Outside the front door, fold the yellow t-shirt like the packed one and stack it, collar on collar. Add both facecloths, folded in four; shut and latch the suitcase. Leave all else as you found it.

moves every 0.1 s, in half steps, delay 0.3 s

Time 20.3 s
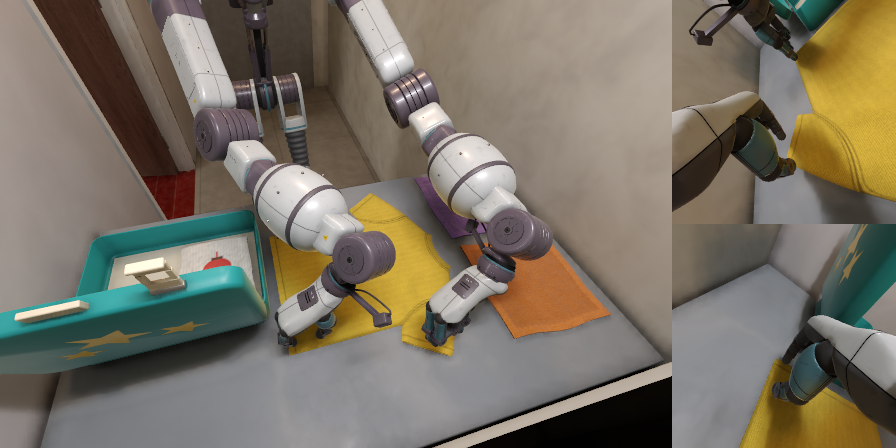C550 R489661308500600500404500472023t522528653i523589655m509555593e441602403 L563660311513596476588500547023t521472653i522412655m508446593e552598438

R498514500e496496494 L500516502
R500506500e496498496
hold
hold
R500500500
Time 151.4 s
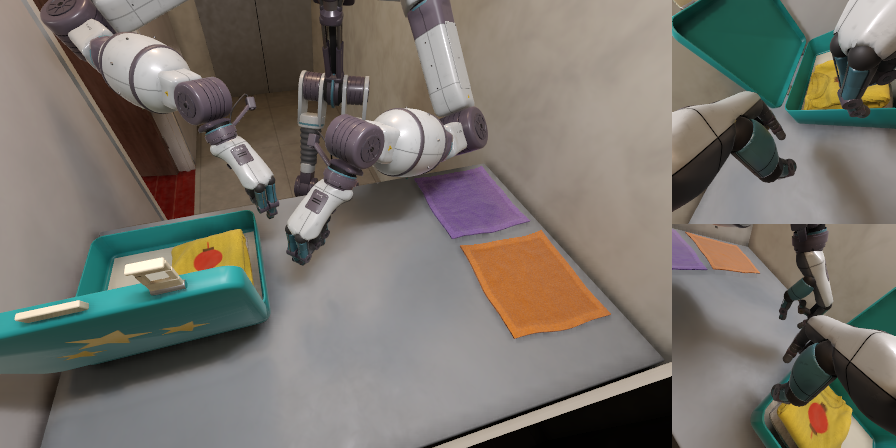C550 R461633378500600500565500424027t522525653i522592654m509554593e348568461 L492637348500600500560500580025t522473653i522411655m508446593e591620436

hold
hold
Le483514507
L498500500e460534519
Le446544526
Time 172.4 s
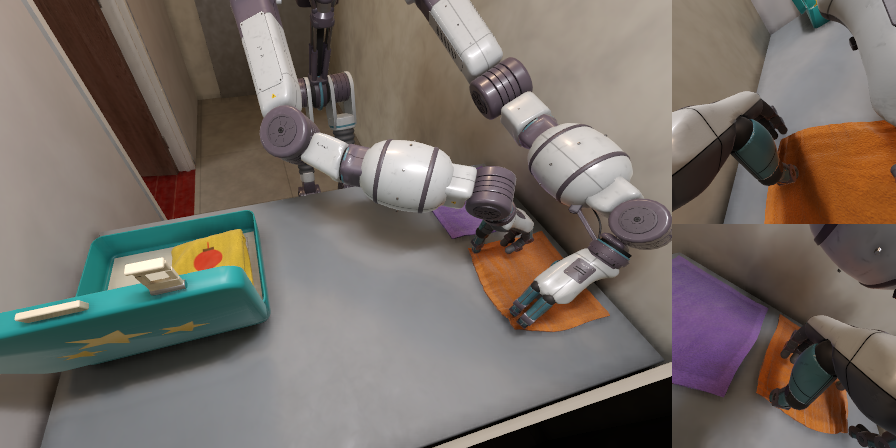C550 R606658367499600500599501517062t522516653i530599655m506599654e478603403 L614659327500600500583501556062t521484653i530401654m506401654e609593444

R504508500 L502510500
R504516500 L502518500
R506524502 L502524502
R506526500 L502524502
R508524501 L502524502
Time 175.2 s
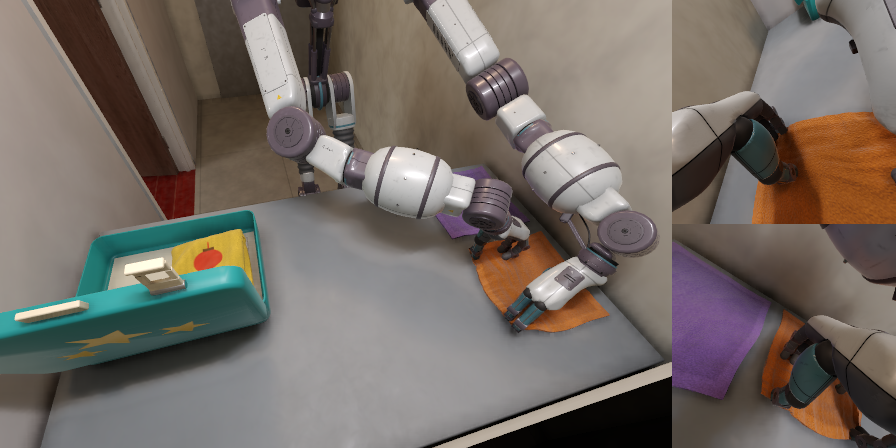C550 R608666368500600500599500517052t521521653i530593655m506594654e481605406 L615668328500600499583501556052t522480653i530407655m506407654e606593442

Rt501504500i500496500m500496501 Lt499495499i500503500m500503500
Rt501501499i500499499m501500500 Lt499495499
Rt501505499i500497499m500498500 Lt499498499i500503499m500499500
Rt501509498i500495499m500497499 Lt499494499i500505499m500501500
Rt501509498i500494499 Lt500492499i500506499
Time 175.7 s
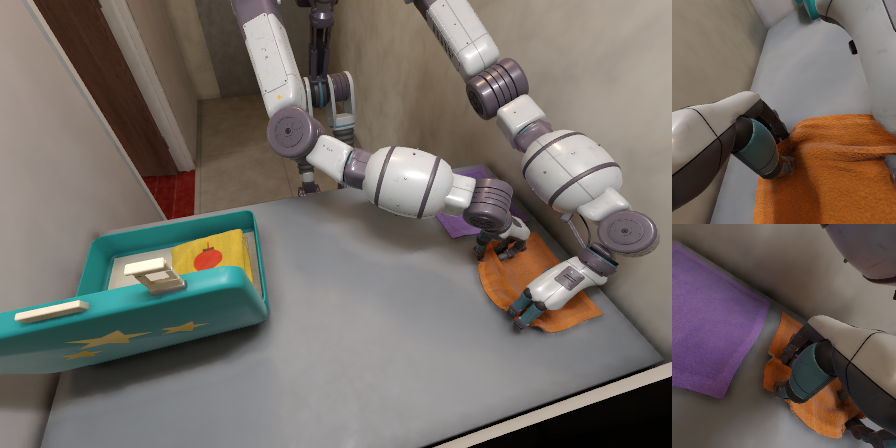C550 R608666368500600500599500517032t521530654i529583655m505583654e481605406 L615668328500600500583500556031t522468653i530417655m506417654e606593442

L500508500
Rm500498500 Lm500502500
R498508500t500502500 L502508500t499497499i500502500
R498510500 Lt499499499i500501500
Ri500498500 Lt499501500
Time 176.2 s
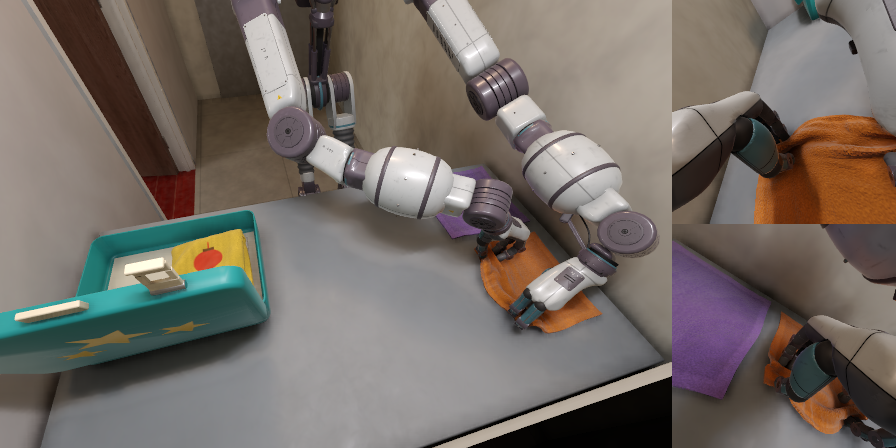C550 R608666368500600499599500517019t522539651i529578653m505580654e481605406 L615668328500600499583500556020t523462652i530424653m506419654e606593442

Ri500499500 L500510500t499502501i500499501
Rt500499501 Lt499503501
Rt500498501i500501501 Li500498501m500499501
R500512500t500497501 Lm500500501
hold
L502510500
R498510498 Lm500499501
Rt500497501m500500501
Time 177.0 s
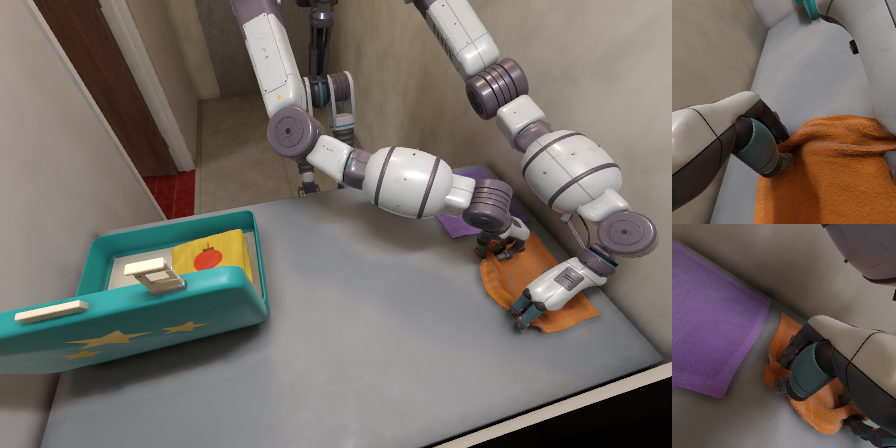C550 R608666368500600499599500517018t522539652i529577654m505578653e482605406 L615668328500600499583501556019t523463653i530425654m506422654e606593442

Ri500502501
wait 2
Rt500500501i501500500 Lt499500500i500499500
Rt500504499i500498499m500498500 Lt499496500i500501500m500501500
Rt501507499i500496499m501497500 Lt499494499i500503500m500502500
Ri500496499 Lt499494499
Lt499494499i500503499m500502500
Rt500504499i500497499m500498499 Lt499495499i500503499m500502500
Rm500498500
L502508500
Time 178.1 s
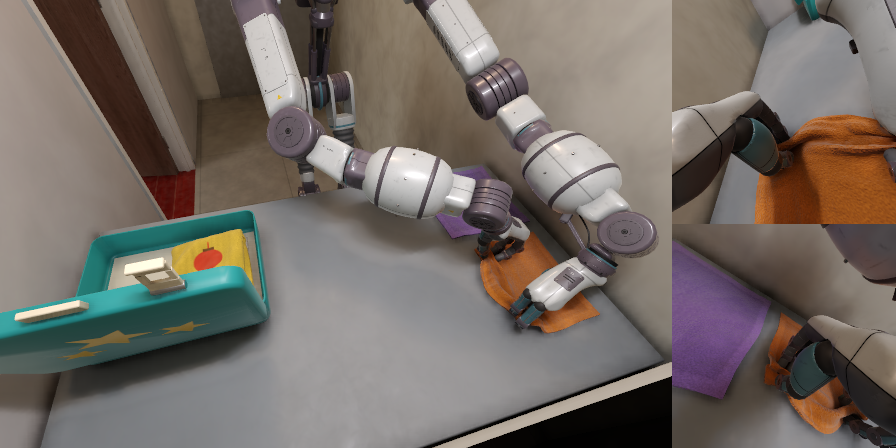C550 R608666367500600499599500517011t522543652i530574654m506575654e481605406 L615668328500600499583501556012t523458652i530428654m506424653e606593442

Ri500498500 Lt499497499i500502500
L502510500m500501500
Rm500499500 Lt499497499
Rt501503500i500498500
hold
Ri500497500m500499500
R498512500t501504499i500497499m500498500 Lt499497500
hold
Ri500497499m500498500 Li500502500
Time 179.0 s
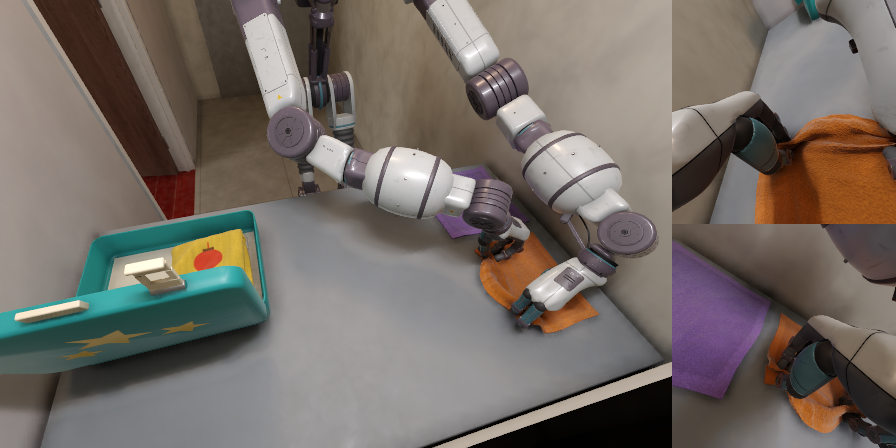C550 R608666368500600499599500517007t521545652i530571654m506573654e481605406 L615668328500600499583501556007t523455652i530430653m506427653e606593442

Rt501504499 Lt499497499m500501501
Li500503500
Rt501506499i500496499m500498500 Lt499494498i500505498m500502500
Rt502514496i500491497m500495498 Lt500486496i500510497m500504499
Rt503520493i500487495m500493497 Lt501480493i499513495m500506498
Rt503520493i500486495
R500510500 Lt501480493i499514495m500504499
Rm501493498 L502508500
R500508500t503519493i499487495 L502506500m500504499
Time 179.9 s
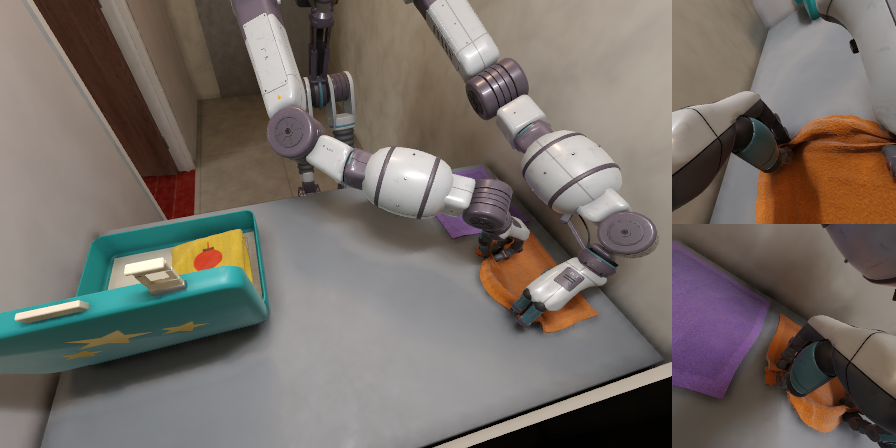C550 R608666368500600499599500517003t521547652i530570653m506571653e481605406 L615668328500600499583501556001t523453652i530431654m506431652e606593442

R498506500t503520493 Lt501479492i500515494
R498504500i499486495m500493497 L500504500m500504498
R496500500 L498498500i500516494
R494496498m500492497 L496494500m501504498
R494492498t503521492 L494490498
R492488497i499485494 L492488497
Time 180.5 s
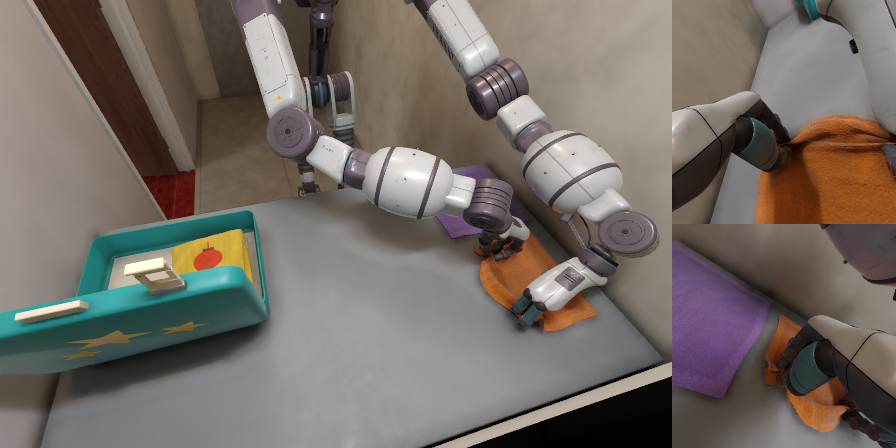C550 R608666368500600500599500517001t521548652i530569654m506570654e481605405 L615668328500600500583500556000t523453652i530431654m505433652e606593442

R492488497 L492490499
R490492497 L492492499
R490492499 L490492497
R488492497 L488492497
R484492497 L486494495
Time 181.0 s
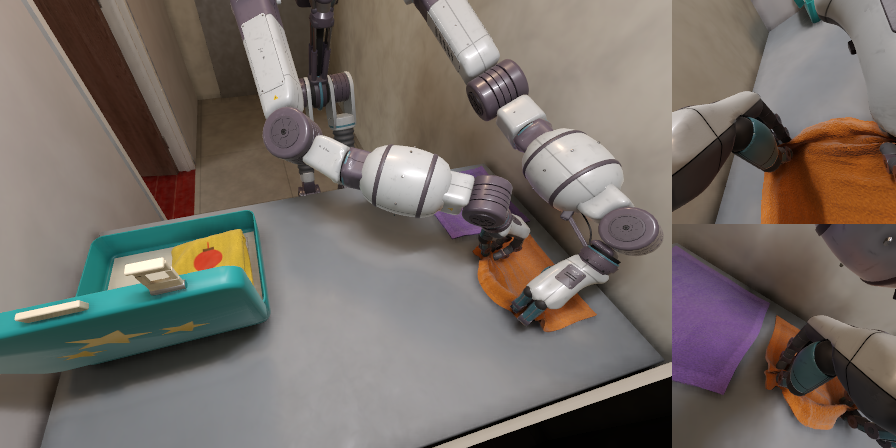C550 R606663367500600500599500517001t521548652i530569654m506569654e479605404 L613664327500600499583500556000t523452652i531431654m506433652e607594443

R482492497 L484494495500502500500
R482492499 L482492495
R480494497502500500500 L482492493
R478494496 L480494493
R478494496 L480494493
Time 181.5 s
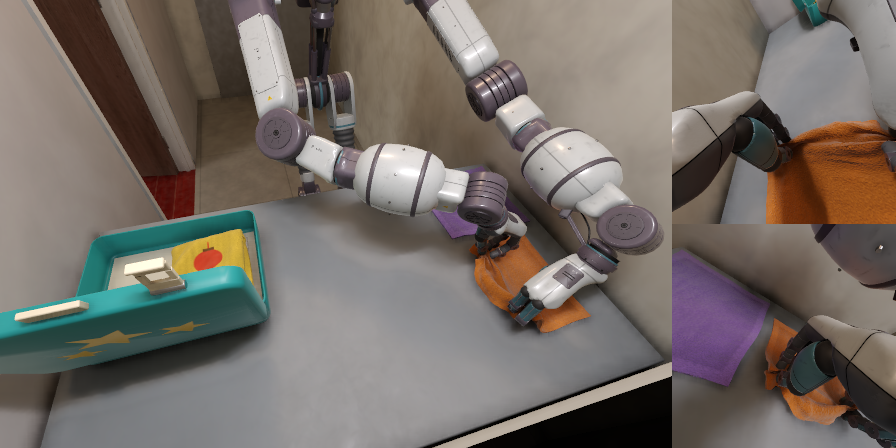C550 R602660366500600499599500517001t521548652i530569654m506569654e474605403 L609661326500600499583500556000t523452652i531431654m506433652e606594443

R486496499 L488498495
hold
R500502502
hold
L498500500
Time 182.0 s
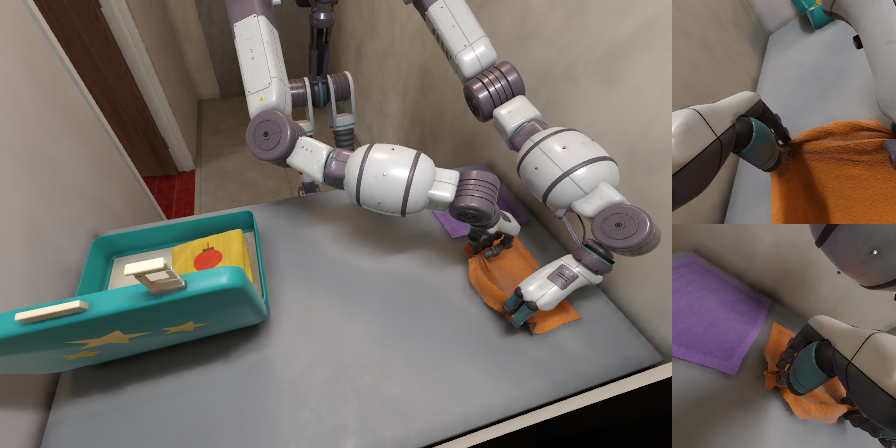C550 R598658365500600500599500517001t521548652i530569654m506569654e470605402 L605660324500600500583500556000t523452652i531431654m506433652e605594442

R490500497 L490500497
R480500495500498500500 L480500495
R473502492 L475502492
R469502490 L471502490
R465502487502498500500 L469502490500502500500
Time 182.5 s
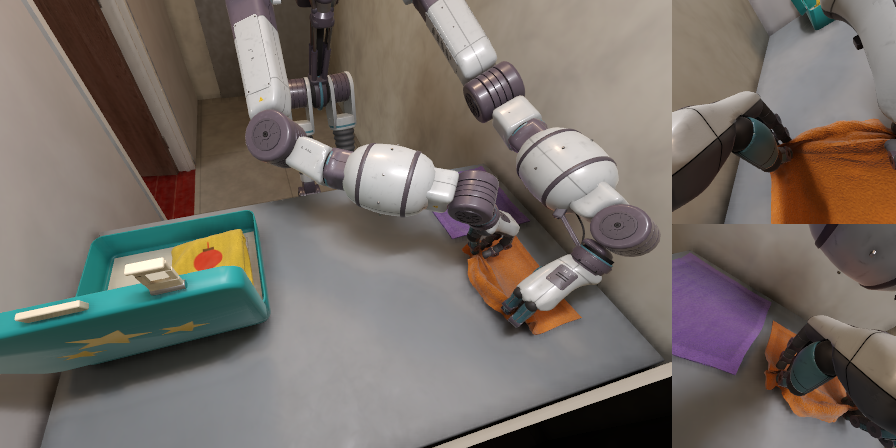C550 R597658365500600500599500517001t521548652i530569654m506569654e470605402 L604660324500600499583500556000t523452652i531431654m506433652e604595442

R465502489 L467502490
R463502489500498500500 L467502490500502500500
R461502487 L465502489
R459500485500498500500 L461500487500502500500
R457502485e465494491 L459502487
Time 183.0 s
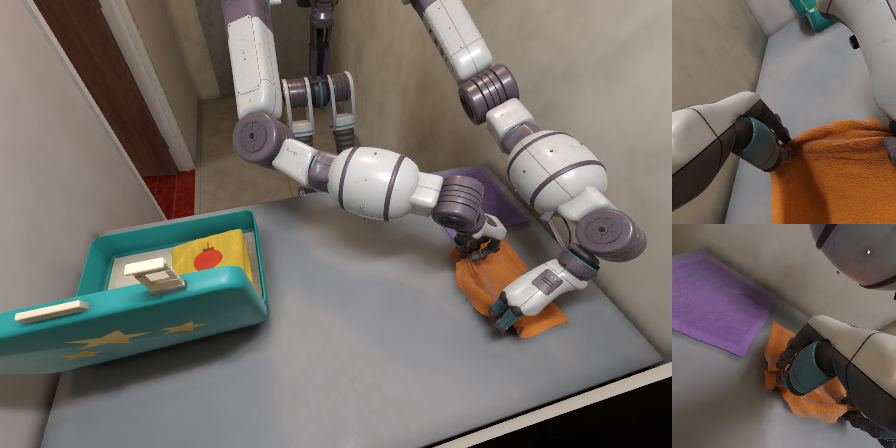C550 R587659361500600500598500519001t521548652i530569654m506569654e461607401 L595660321500600500584500555000t523452652i531431654m506433652e600595440

R455502485500498500500m500492497 L457502487500502500500
R453502485502496500500 L457502487500502500500
R453502485 L455502487500502500500
R451502484500498502500 L455502487500502500500
R449504488500498502500 L455502489500502500500
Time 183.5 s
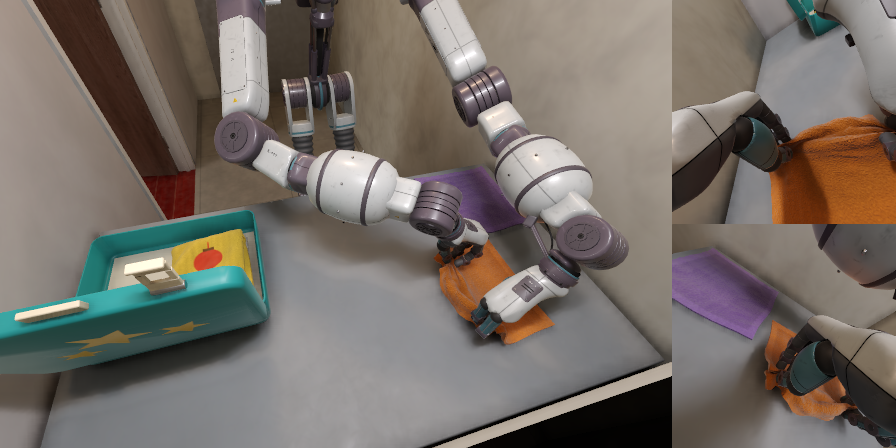C550 R576659358500600500598500521000t521548652i530569654m506569654e453606400 L585661318500600500584500554000t523452652i531431654m506433652e596596438

R446504494500498500500 L450502492
R444504502500498500500 L448504502500502500500
R441504512502496500500 L443504514
R441502518 L442504520500502500500
R440504520500498500500 L446504520500504500500e499528520
